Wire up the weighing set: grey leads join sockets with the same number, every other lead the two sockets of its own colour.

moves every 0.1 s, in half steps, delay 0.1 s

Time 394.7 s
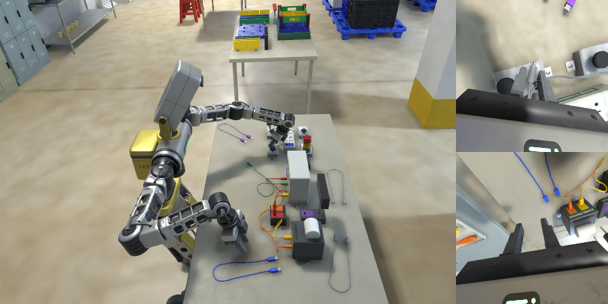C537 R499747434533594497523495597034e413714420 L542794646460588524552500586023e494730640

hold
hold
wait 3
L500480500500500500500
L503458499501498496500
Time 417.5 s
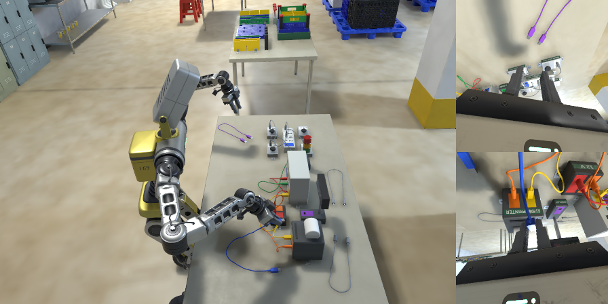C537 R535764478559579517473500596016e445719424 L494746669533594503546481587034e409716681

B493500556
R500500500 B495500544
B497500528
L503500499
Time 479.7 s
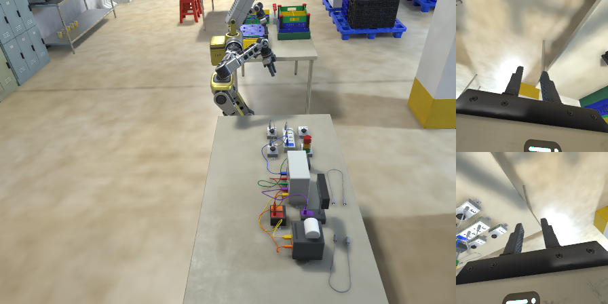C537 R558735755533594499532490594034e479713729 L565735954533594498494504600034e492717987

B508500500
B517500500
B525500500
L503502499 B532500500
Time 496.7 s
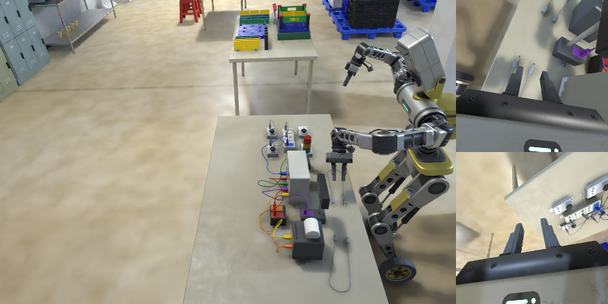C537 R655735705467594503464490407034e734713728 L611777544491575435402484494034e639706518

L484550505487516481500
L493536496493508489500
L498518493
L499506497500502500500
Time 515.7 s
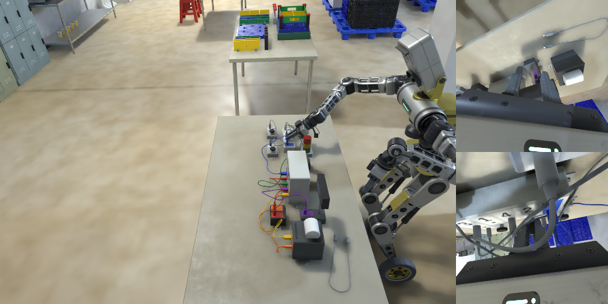C537 R565787651422562506493500400013e657734697 L622746496467594503440481423034e704716470

R502522501
R501524503
R501524503
R501528503
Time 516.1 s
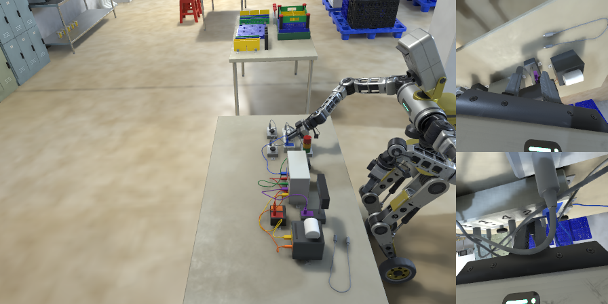C537 R565788651421561506493500400013e657735697 L622746496467594503440481422034e704716470

R503530503
R503532503
R503532503
R505536504
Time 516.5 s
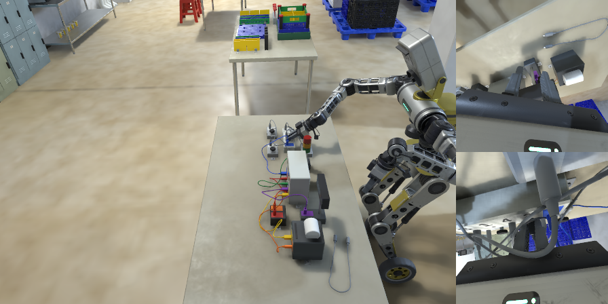C537 R565789651421561506493500400013e657736697 L622746496467594503440481422034e704716470

R505540504 L496500501500500500500
R505544504
R507546504
hold
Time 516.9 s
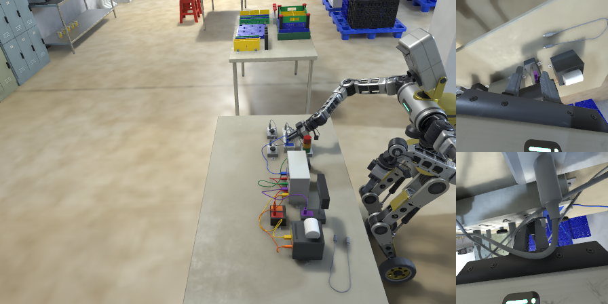C537 R565789651420559505493500400013e658736697 L622746496467594503440481422034e704716470

hold
R503524503e492492493 L497490501
R500506500 L497474501
R498502499 L497458501
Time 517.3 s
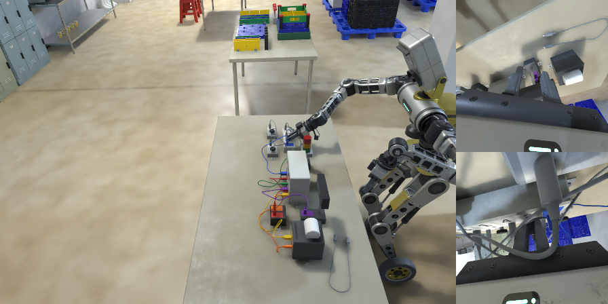C537 R565789651420560506493500400013e658736697 L623746496467594503440481422034e704716470

R498502499501500496510 L500448500
R500502500501500498500 L500454500
L499468502
L500484500
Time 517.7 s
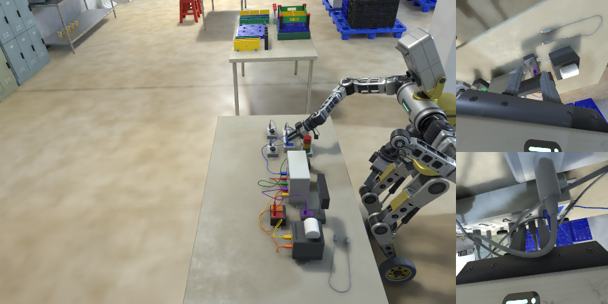C537 R565789651422562506493501400023e657734697 L622736496467594503440481422034e701715470

hold
L500500500
R502498501
R515486501500500506500
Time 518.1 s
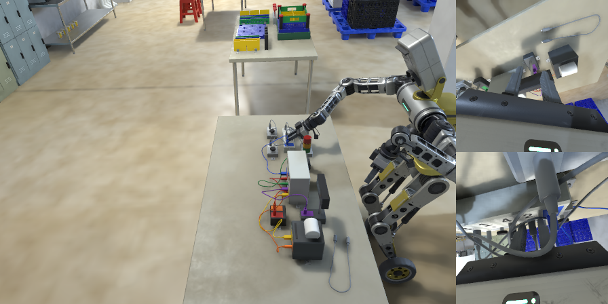C537 R565789651422563506493501400023e657734697 L622734496467594503440481422034e700715470

R533472503499500508500
R555456512
R573444527499500497511
R581442548499500489500e555452569
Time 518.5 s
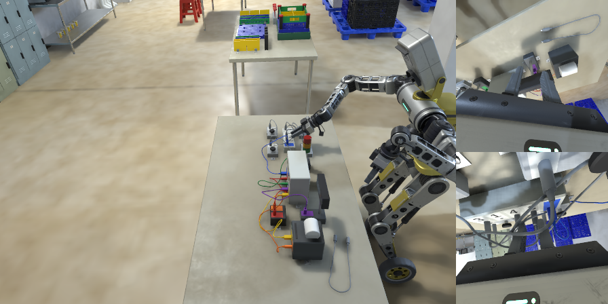C537 R574782652420560506493500400023e661733702 L622734496467594503440481422034e700715470

R582448565499500483500
R582454576499500478500
R580460582499500478500
R578460583499500477500
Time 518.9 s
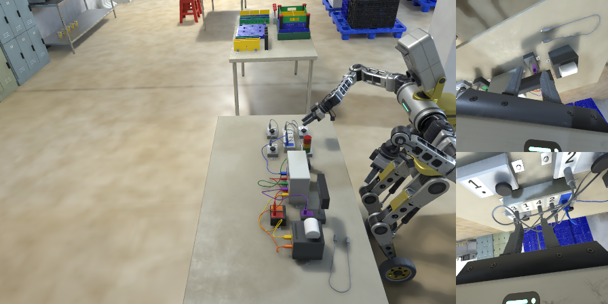C537 R590772664427568505493500400034e675723717 L622734496467594503440481422034e700715470

R578462583498500474500
R578460583499500472500
R580460583499500472500
R580460583498500474500
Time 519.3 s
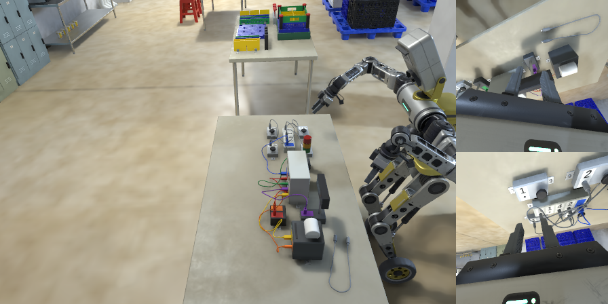C537 R609762684442581504493500400034e694717727 L622734496467594503440481422034e700715470

R579460585498500474500
R577460585497500476500
R576460582497500478500
R572462576498500480500
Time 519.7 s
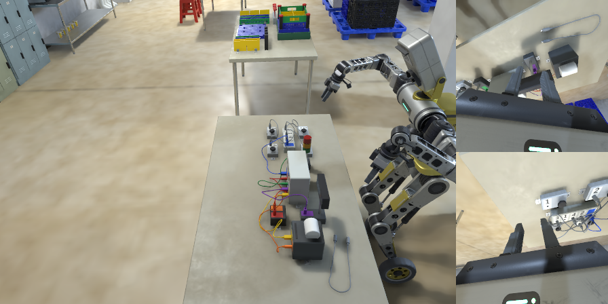C537 R626754702457590503493500400034e712715730 L622734496467594503440481422034e700715470

R560466566499500485500
R544474551499500489500
R529484533500502494500
R513492517
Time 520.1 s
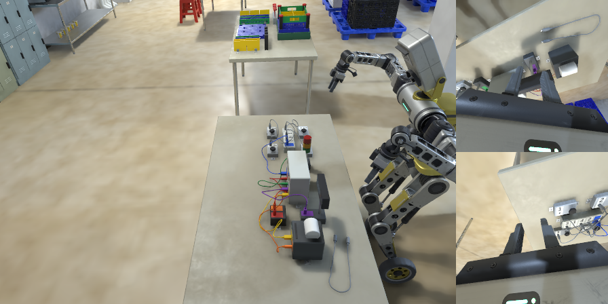C537 R638747714466594502493500400034e723716730 L622734496467594503440481422034e700715470

R504498506501500498500
hold
hold
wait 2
B505500500
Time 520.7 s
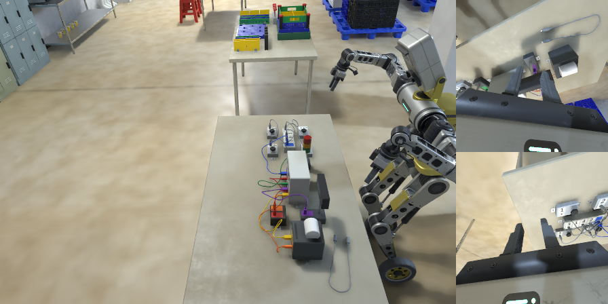C537 R639747716467594502493500400034e724716729 L622734496467594503440481422034e700715470

B517500500
B532500501
B545500501
R496502501 B551500501
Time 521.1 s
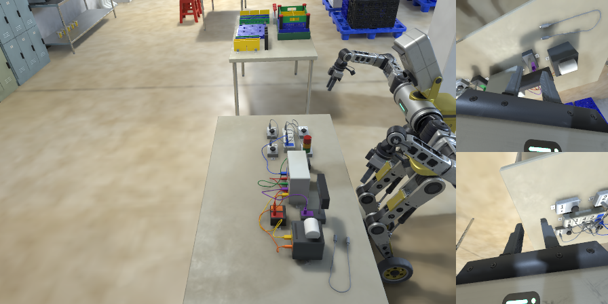C537 R635746716467594502493500400034e718716730 L618733497467594503440481422034e693715471

B549500501
B540500501
B524500501
hold
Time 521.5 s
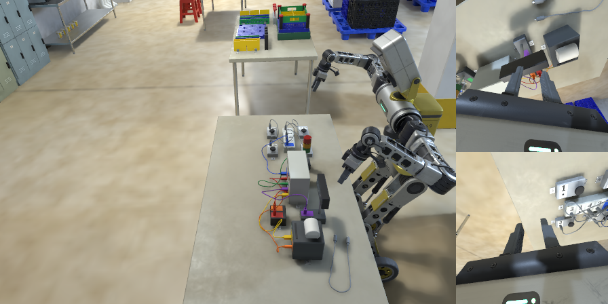C537 R613747717467595502493500400034e697716732 L597734498467594503440481422034e673715472

hold
hold
hold
hold
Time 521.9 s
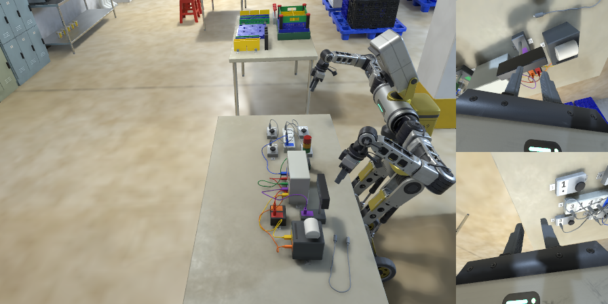C537 R610747717467594502494500400034e695716732 L594734498467594503440481422034e671715472

hold
L503510492505492497489
L504524482512484496500
L507538473520472492500
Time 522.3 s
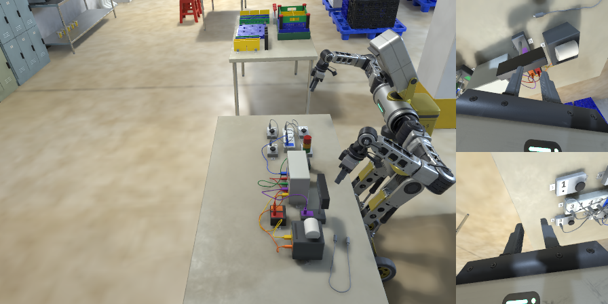C537 R609747718467594502494500400034e695716732 L594734498468595503442483421023e672715472

L509546467525462487500
L509548467528458484500
L509548467529454482500
L510544470528452480500
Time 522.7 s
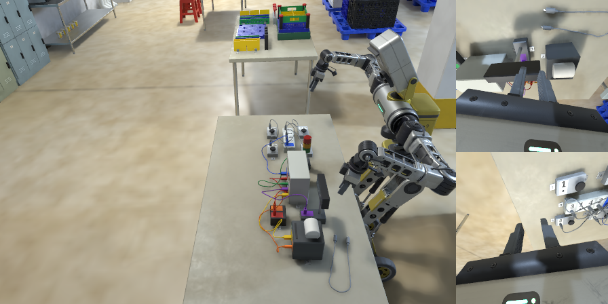C537 R609747717467594502494500400034e695716732 L595742492473596511459499409023e677716472

L509542472527452477500
L509540473525454475500
L508538475525454475500
L508538475523454474500
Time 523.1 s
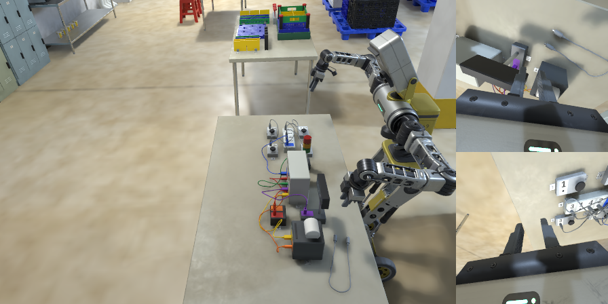C537 R609747717467594502494500400034e695716732 L598752486482596523495523403023e677716472

L508536475520454471500
L509538473519454468500
L509538473519454468500
L509538473518454466500
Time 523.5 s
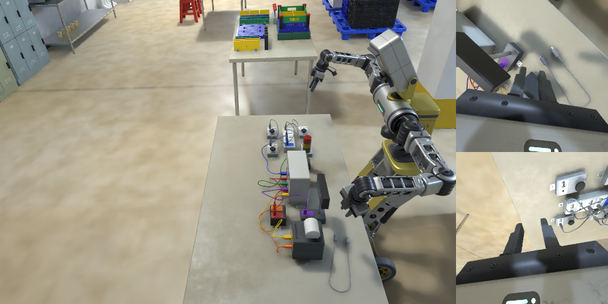C537 R609747717467594502494500400034e695716732 L600761479493593536539536415023e674716472

L509538473516456463500
L509538473515458463500
L509540473513458462500
L509544473511458461500
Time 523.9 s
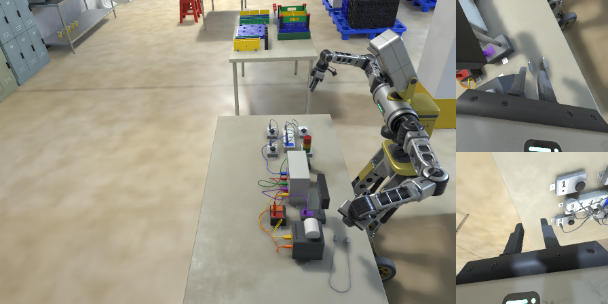C537 R609747717467594502494500400034e695716732 L601768474502589546569532435023e667717473

L511550474511460461500
L510552482508466465500
L509552492506472468500
L506544502503480478500e465510511
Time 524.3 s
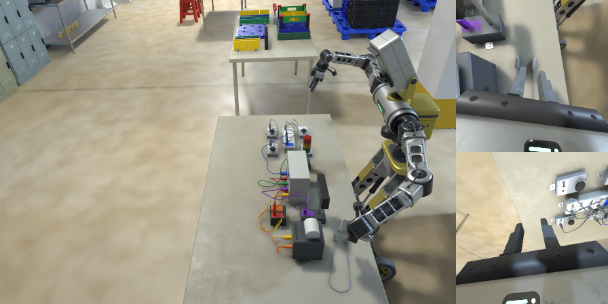C537 R609747717467594502494500400034e695716732 L604780469512582556593510465023e656720476

L504532506502488488500e483504507
L503514505e496502501
L501506503e501506498
Le501500498
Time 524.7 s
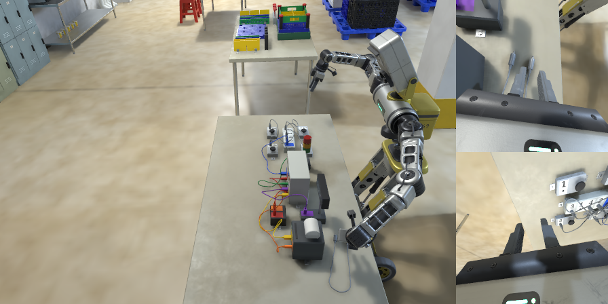C537 R609747717467594502494500400034e695716732 L605786469515579560597500475023e652722478

hold
L500498500500500500500
L501502503
L504516514
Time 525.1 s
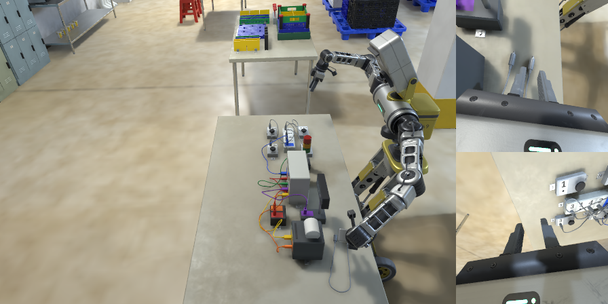C537 R609747717467594502494500400034e695716732 L605787469515579560597500475023e652722477

L506530527500502500500
L509540530
L509542530500502500500
L507542523500502500500
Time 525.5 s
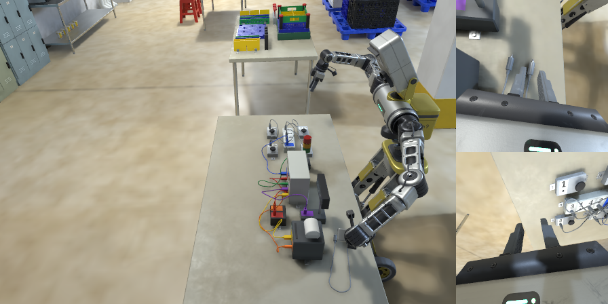C537 R609747717467594502494500400034e695716732 L606792474516579559597500474023e654723477

L505540516
L503532509
L501520504
L500510500
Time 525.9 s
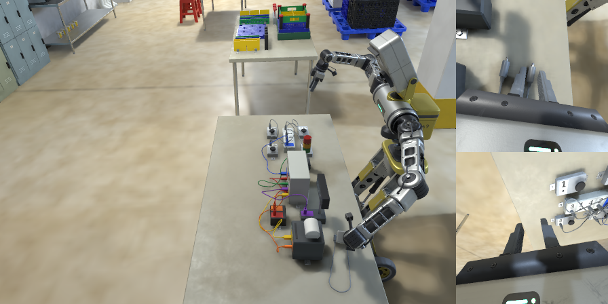C537 R609747717467594502494500400034e695716732 L607800478517579559596500473023e654725477

hold
hold
L500500500500500500477
hold
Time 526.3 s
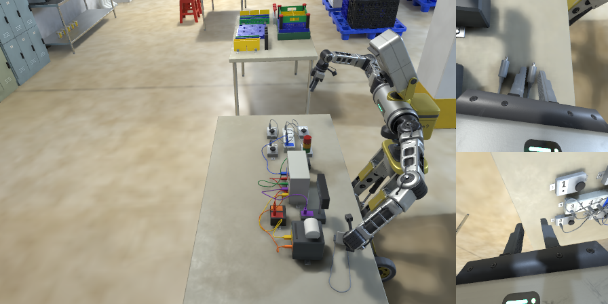C537 R609747718467594502494500400034e695716732 L607802478517579559596500473023e654725477

hold
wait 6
L502500501
hold
hold
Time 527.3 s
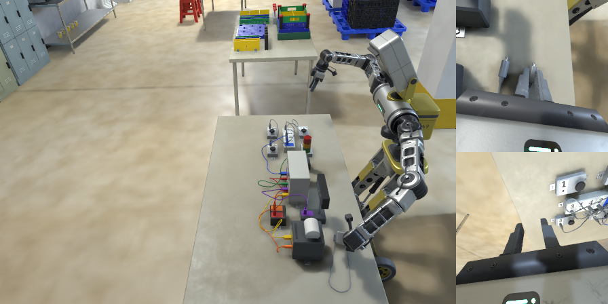C537 R609747717467594502494500400034e695716732 L607802478517579559596500473012e654725477

hold
L501480504
L504458514499502502500
L510444546502508507500
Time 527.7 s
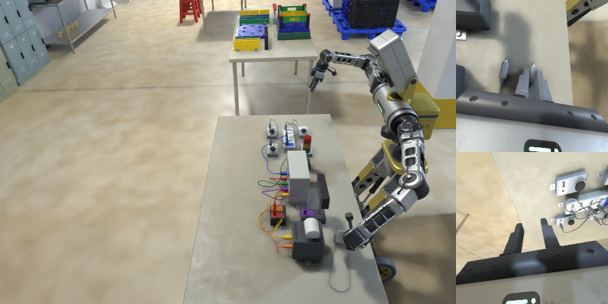C537 R609747717467594502494500400034e695716732 L608799479517579559596500473012e655724477

L513442580506514513500
L516452604507520517500
L518466616508522520500
L518476622510524522500
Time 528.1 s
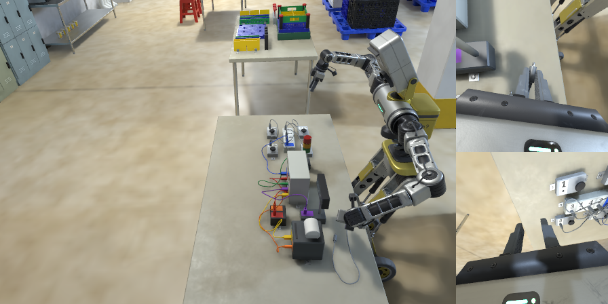C537 R609747717467594502494500400034e695716732 L611788497515579560592511462012e667719473

L520480623511526523500
L520484623511528525500
L520488623510528527500
L520490623511530529500
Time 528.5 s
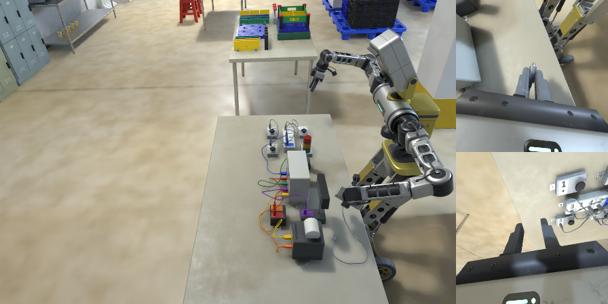C537 R609747717467594502494500400034e695716732 L614785520514577562581527449012e673717472

L519488620511530531500
L519488620511530531500
L519490620511532531500
L518490618510532533500
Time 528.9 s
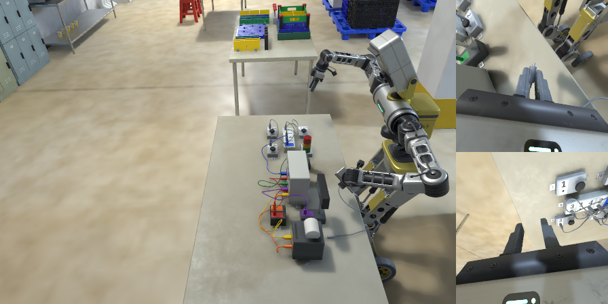C537 R609747717467594502494500400034e695716732 L619782549510575565557549434012e670718473

L518490616508532534500e437514513
L518488616508532534500e423512521
L518488616510532535500e411512534
L518490616509532537500e406520542
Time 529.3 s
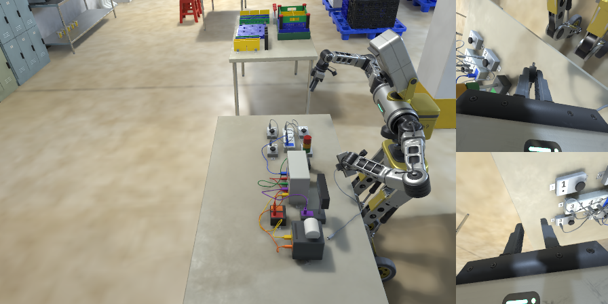C537 R609747717467594502494500400034e695716732 L623779574508574567525564427012e656721476

L517490615509532537500e399522555
L517490615507532536500
L517488615506532538500
L518488616506530538500
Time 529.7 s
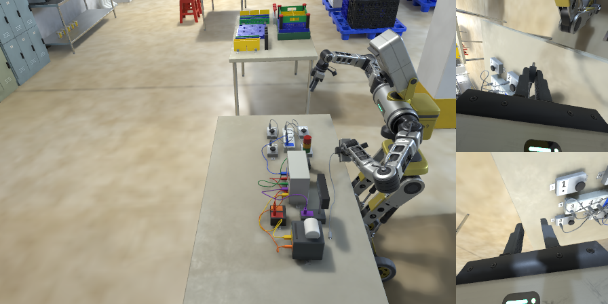C537 R609747717467594502493500400034e695716732 L626777599505571570489570429012e634725488

L517488615506530538500
L516490617506530538500e423524618
L514490616506530538500
L514490616504528537500
